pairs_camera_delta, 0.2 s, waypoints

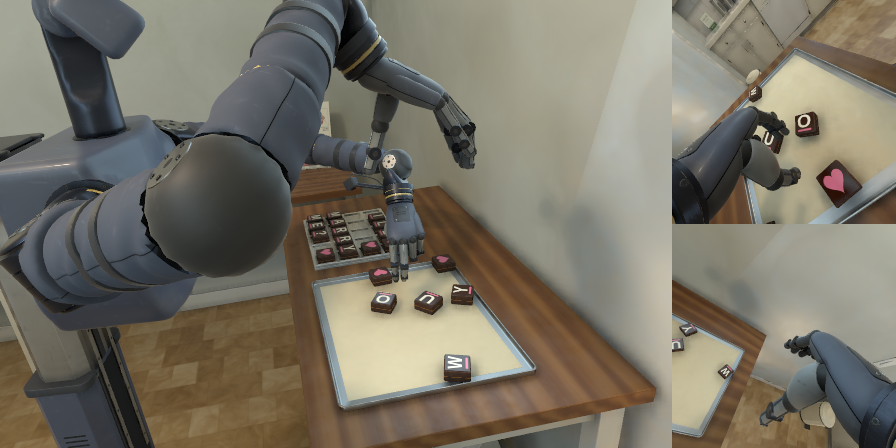R 101 -81 628, 10 91 41, 99 -11 1, 96, tips 15 -12 123, 21 106 124, 4 106 125, -13 107 122, -28 104 102. L 134 94 1062, 10 91 41, 1 -41 91, 52, tips 15 -13 124, 23 -81 126, 7 -81 126, -10 -40 66, -22 -39 60. Camera 601, -10 -91 -41

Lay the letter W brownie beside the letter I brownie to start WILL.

R: position x=+0 y=+1 z=-1 rotation rx=+0.1 ry=+0.0 rz=+0.1 | L: position x=+30 y=+46 z=-111 rotation rx=+0.3 ry=+4.9 rz=+1.8 grip=+1 thumb thumb_x=+0 thumb_y=+0 thumb_z=+0 index index_x=+0 index_y=+0 index_z=+0 middle middle_x=+0 middle_y=+0 middle_z=+0 ring ring_x=+0 ring_y=+0 ring_z=-1 little little_x=+0 little_y=+0 little_z=+0
